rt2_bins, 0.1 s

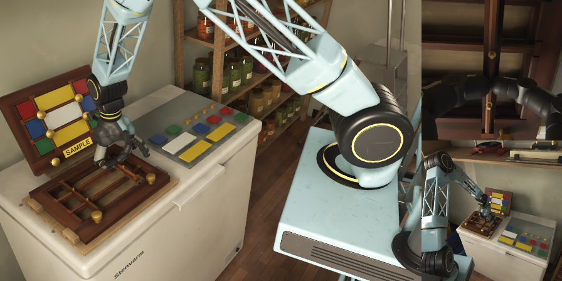R 713 -19 923, 4 -3 -100, -28 -96 2, 1, tips 0 -14 158, 30 95 176, 0 10 160, -30 96 176. Base. Camera 141 690 1649, 28 -76 -58, -93 -37 4

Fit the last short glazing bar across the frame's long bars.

0 128 128 126 128 128 128 254 128 128 128 128 128 128 128 128 128 128 128 128 128 128 128
